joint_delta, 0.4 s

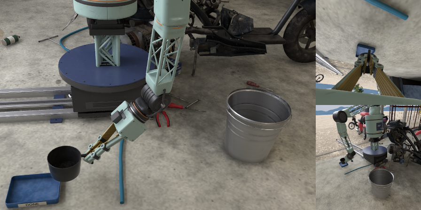R joints 78 102 90 -98 48 15, -97 -595 167, -73 -12 -68, 17 -99 -2, 9. Torso joints 21. Base. Camera -51 -1490 1013, 18 81 -56, 98 -18 6

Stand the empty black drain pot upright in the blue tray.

R620518539271543558491
